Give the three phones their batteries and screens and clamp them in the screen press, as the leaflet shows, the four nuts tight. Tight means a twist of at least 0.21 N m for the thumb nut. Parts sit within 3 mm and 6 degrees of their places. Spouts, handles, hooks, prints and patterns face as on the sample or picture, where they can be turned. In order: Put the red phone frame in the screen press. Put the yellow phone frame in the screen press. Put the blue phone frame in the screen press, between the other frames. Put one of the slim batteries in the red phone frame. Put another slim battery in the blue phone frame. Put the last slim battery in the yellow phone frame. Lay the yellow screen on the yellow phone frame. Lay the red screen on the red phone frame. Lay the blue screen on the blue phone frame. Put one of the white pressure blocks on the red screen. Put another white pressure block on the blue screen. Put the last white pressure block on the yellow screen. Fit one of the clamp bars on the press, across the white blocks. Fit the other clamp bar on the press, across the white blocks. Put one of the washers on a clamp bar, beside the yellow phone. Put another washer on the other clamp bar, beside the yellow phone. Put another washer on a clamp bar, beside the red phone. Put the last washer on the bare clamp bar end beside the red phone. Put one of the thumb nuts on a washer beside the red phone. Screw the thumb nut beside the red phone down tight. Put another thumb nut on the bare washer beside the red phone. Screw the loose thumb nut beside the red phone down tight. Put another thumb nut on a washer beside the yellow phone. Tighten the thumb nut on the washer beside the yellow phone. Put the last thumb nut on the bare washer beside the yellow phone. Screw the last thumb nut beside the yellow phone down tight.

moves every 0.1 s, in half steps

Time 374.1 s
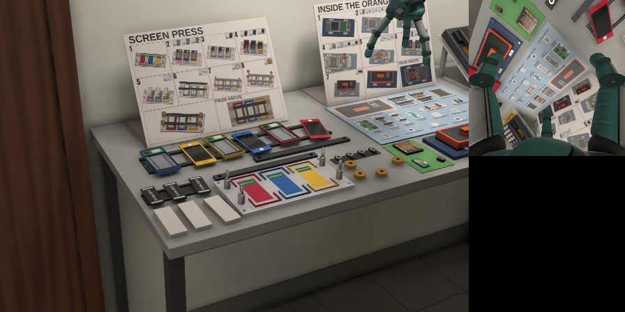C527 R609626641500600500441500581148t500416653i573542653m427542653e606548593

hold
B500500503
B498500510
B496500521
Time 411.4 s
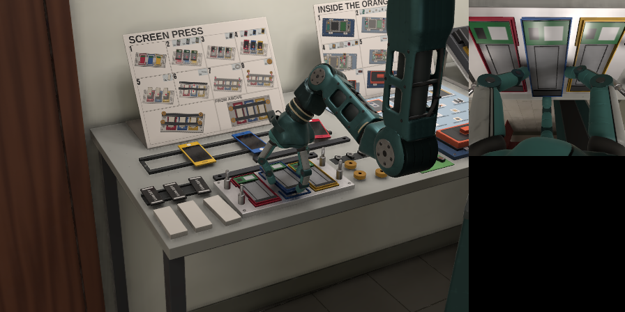C527 R532673557502600497600498493064t500459652i535520652m466519652e576623497

R500502500501500502500i486487495
R501510497503502503500i486487495
R501514497503504503500i486487495
R501512497i486487495
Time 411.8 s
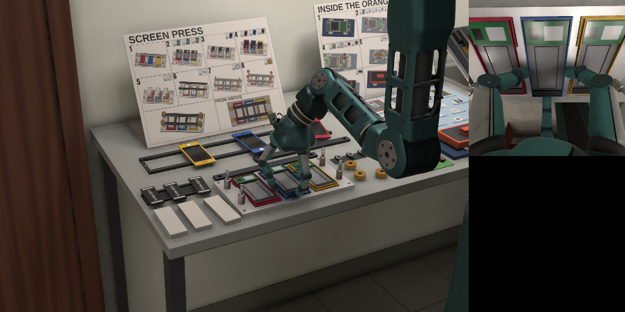C527 R532675557500600499600500491064t500459652i535520652m466519652e576623496

R500508500i486487495
Ri486487495m512492496
Ri486487496m512492497
Ri486487496m512492497
Ri486487496m512492497
Ri486487495m512492497
Ri486487495m512492497
Ri486487495m512492497
Ri486487495m512492497
R500502500t500507499i492492498m507496499
Rt500501500i499499500m501500500
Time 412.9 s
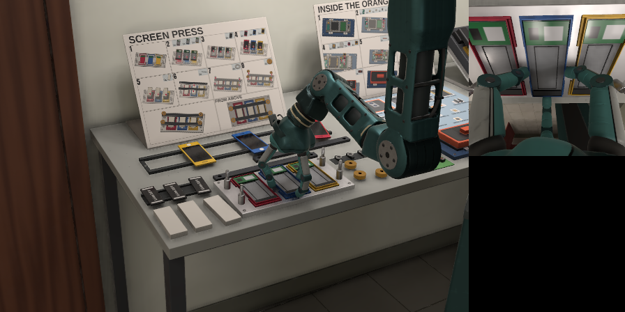C527 R532675557500600499600500491064t500459652i535520652m466520652e577623495

Rt500499500i501500500m499500500
Rt500499500i501501500m499501500
Rt500498500i502501500m498501500
hold
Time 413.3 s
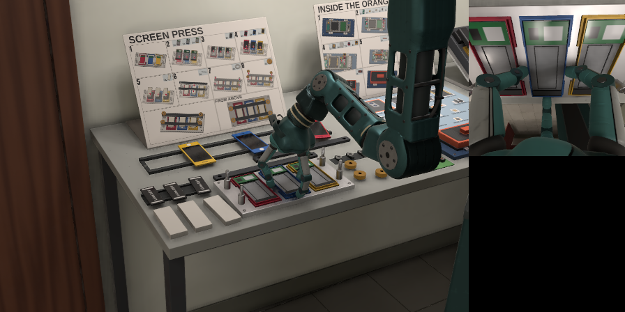C527 R532675557500600499600500491068t500457652i537521652m464521652e577623495

hold
hold
R500500500
R500496500t500499499i502501500
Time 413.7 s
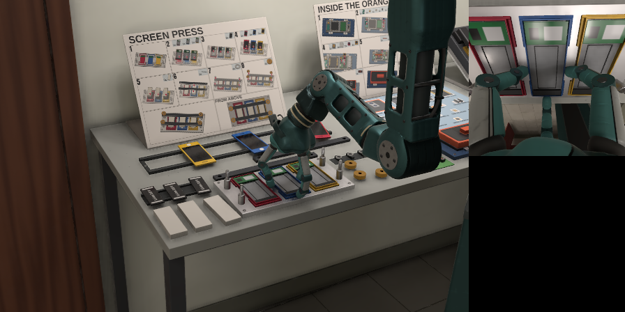C527 R532675557500600499600500491069t500456652i537521652m463521652e577623495

R500490500
R498484501
R500482500t500500501m499501500
R500486500
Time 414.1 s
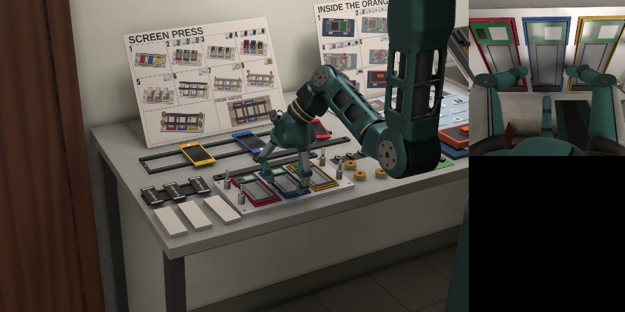C527 R532672557500600499600500491071t500456652i539522652m463521652e576623496

R500492500
Ri499500500
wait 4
Rt500499500i501501501m498501501
Rt500490503i509505503m490506503
Rt500477503i521512503m478513503
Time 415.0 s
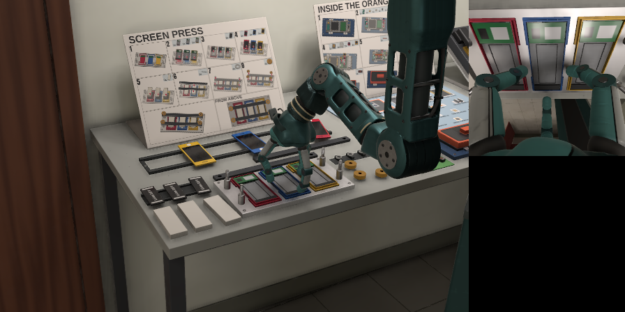C527 R532672557500600499600500491076t500454653i540523653m460523653e576623496

Rt500464500i529517500m470517500
Rt500470497i527515497m474515497
Ri517510497
Rt500493498
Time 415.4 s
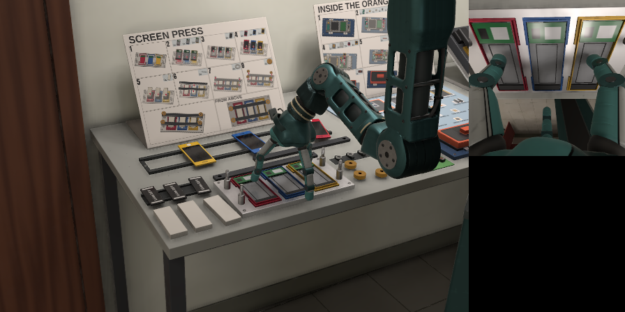C527 R532672557500600499600500491147t500418653i571541653m430540653e576623496

hold
hold
R500490500t500502500i499499500m502499500
R498476501500498500500t500513500i494496500m507496500
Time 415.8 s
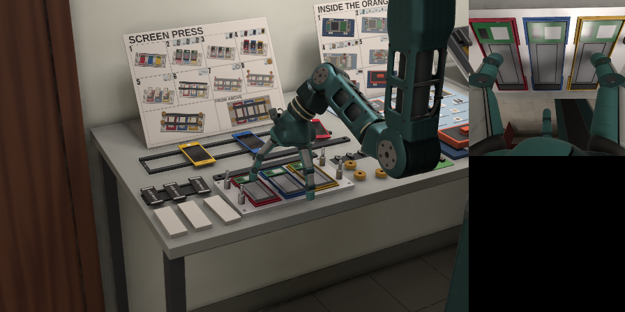C527 R532671556500600499600500491148t500416652i573542653m428542652e576623496

R490460501500494500500t500513500i490494500m511494500
R479450500500488500500t500511500i490494500m511494500
R467452502500482500500t500506500i491495500m510494500
R459462502500478500500t500505500i491495500m511494500
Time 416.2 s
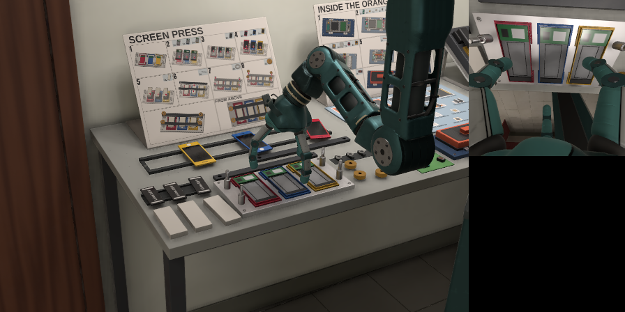C527 R528662557500600499600500499123t500430653i562536653m440534652e575624501

R454474502500476500500t500504500i491495500m511494500
R453480502498474501500t500505500i491495500m511494500
R453486502498474501500t500507500i490495500m511494500
R451488503500476500500t500508500i490494500m511494500
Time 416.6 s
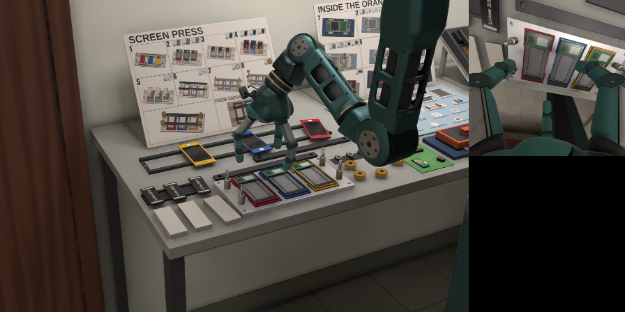C527 R519657557500600499598500517101t500436653i551530653m453527652e569624509

R450492501500476500500t500509500i490494500m510494497
R448492501501474502500t500508500i490494499m510494492
R446494502501474502500t500508500i490494494m510494488
R444496501500476500500t500508500i490494490m506497492
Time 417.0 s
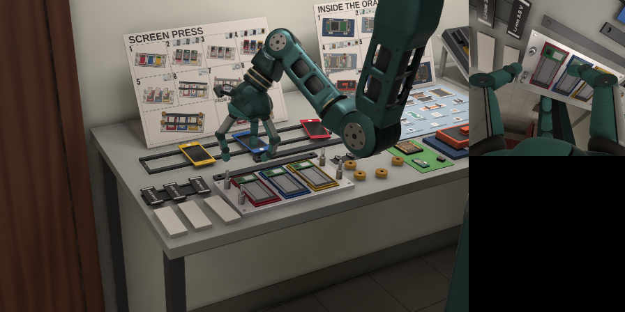C527 R508655558500600500594500535075t500447653i539522651m467519645e563622517

R444498501500476500500t500510498i490494486m504498494
R444500503498476501500t500512493i496498494m503498495
R442502503499474503500t500512489i496498493
R440504502501474502500t500511486
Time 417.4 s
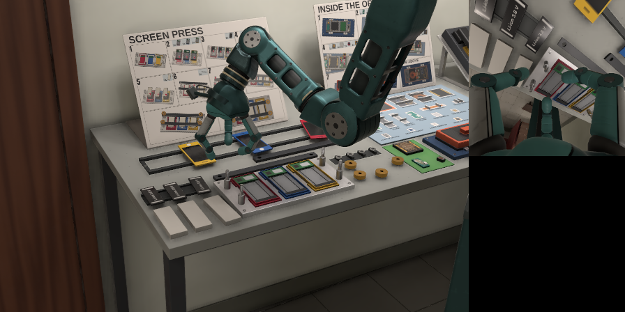C527 R497655558501600499587500549056t500459649i530517640m471517639e554620523

R437504501501476502500t500507495i497498497m502499498
R438506502500476500500t500503502i494496496m506497496
R436512503500476500500t500498503i500500499m499500500
R435516501501476502500t500501495i501501500
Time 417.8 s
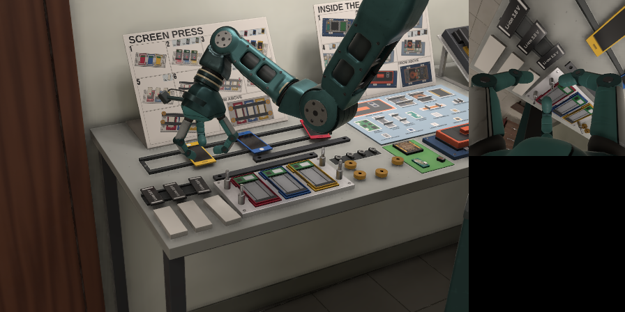C527 R482657558501600499575500566044t500467643i525514635m475514635e544615529

R434522502501476502500t500501494
R436530503501476502500t500501496
R444544503500480500500t500500499
R456554501500484500500t500500499
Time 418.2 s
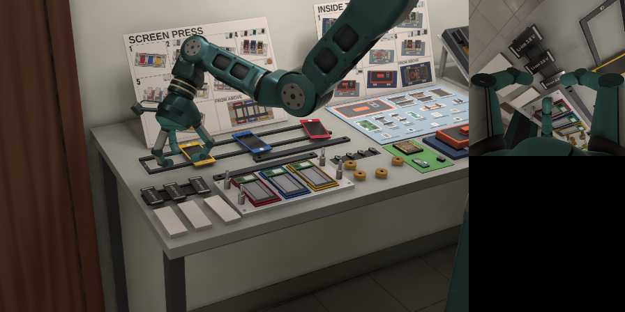C527 R469664559501600499563500578048t500467637i528516636m472516637e533609534

R473556500501490502500
R487550500501494502500
R497536499
R500522500
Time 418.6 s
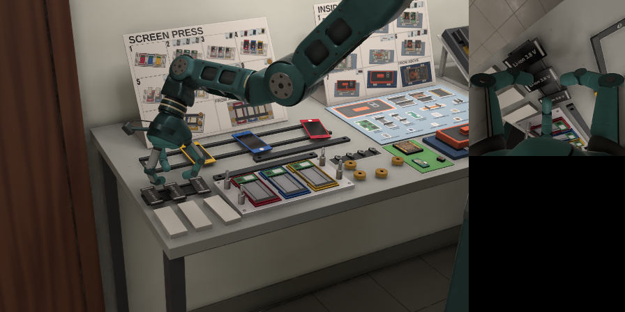C527 R465674559500600500558500581048t500468636i528516636m472516637e528605536

hold
hold
R500500500
hold
hold
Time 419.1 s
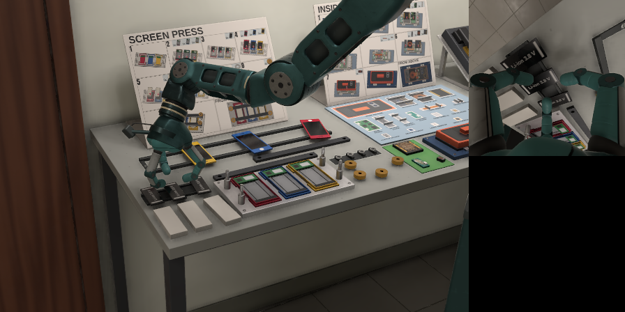C527 R465675559500600500559500581048t500468636i528516636m472516637e528605536

R500514500
R500526500500502500500
R500526500
R499520503
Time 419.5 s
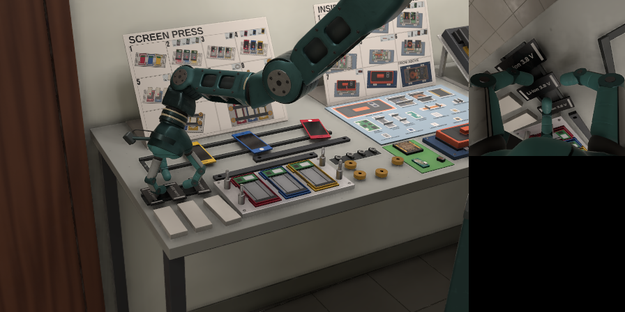C527 R465680559500600500559500581048t500468636i528516636m472516637e527604537

hold
R500504500
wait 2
Rt500500501
hold
Rt500504501i496498500m504498500
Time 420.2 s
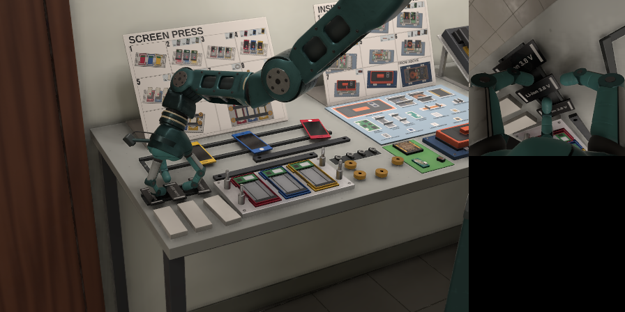C527 R465681559500600500559500581048t500468636i528516636m472516637e527603537

hold
Ri496498500
Rt500505500i496498500m505497500
Rt500505500i496498500
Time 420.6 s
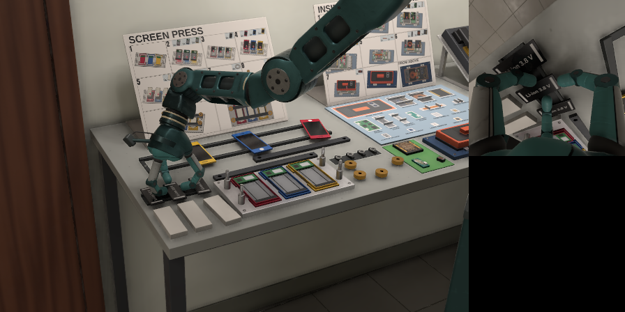C527 R465681559500600500559500581037t500474637i523513636m477513637e527603537

R500500500t500500499i499499499m501499499
Rt500501498i497498498m504498497
Rt500503497i495497497m507496496
R503492503t500505498i494497497m507496496
